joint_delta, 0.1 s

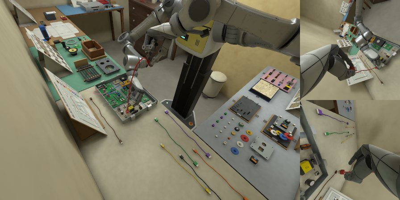R joints 44 32 -61 111 38 -45 -38, 618 52 158, 66 18 -73, -26 97 0, 18, tips 15 26 134, 17 75 135, 7 47 80, -11 44 71. L joints 86 76 -60 123 108 -54 -34, 589 150 476, 42 -4 -91, 9 100 0, 3, tips 16 -36 134, 21 -61 136, 7 -49 67, -11 -47 60. Torso joints 820. Base. Camera 896 491 760, -47 -48 -74, -77 63 7

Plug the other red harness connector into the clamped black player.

R504477495475488505498499t500500500i500500500m500500500r500500500 L500501500501500501502497t502480493i500520492m500500500r500500500 B500500500
